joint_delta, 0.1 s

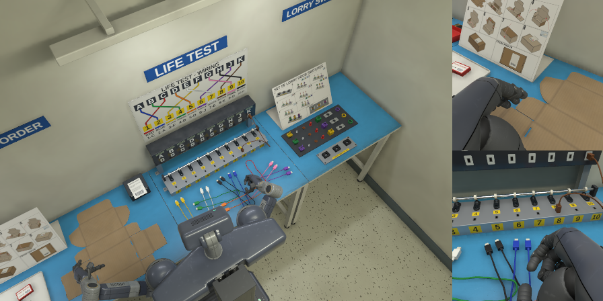R joints 51 5 10 116 46 -96 -6, 369 -366 130, 28 51 -82, 89 -46 2, 8, tips 17 29 106, 18 62 107, 6 43 73, -10 40 65, -22 39 59. L joints 49 24 19 103 35 -94 8, 408 500 180, 49 -42 -77, -65 -76 0, 96, tips 15 12 123, 21 -106 124, 4 -106 125, -13 -107 122, -28 -104 102. Torso joints 599. Base. Camera -357 116 1855, 48 -25 -84, -53 -85 -5

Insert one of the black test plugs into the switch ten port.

R518511506509481447362498t500502500i500500500m500500501r500500500l500500500
